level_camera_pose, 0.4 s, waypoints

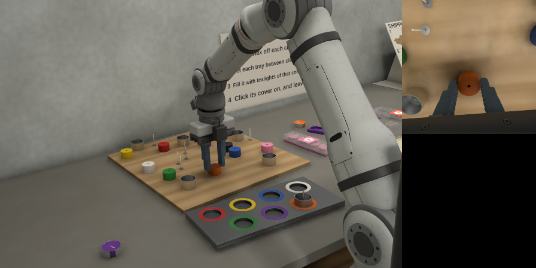R 6 487 1095, 1 100 0, 85 0 53, 34. Base. Camera 529, -2 35 94, 100 6 0
R501622524501600500585500553034 B500500500

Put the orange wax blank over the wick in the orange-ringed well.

R502617524500600500585500553031
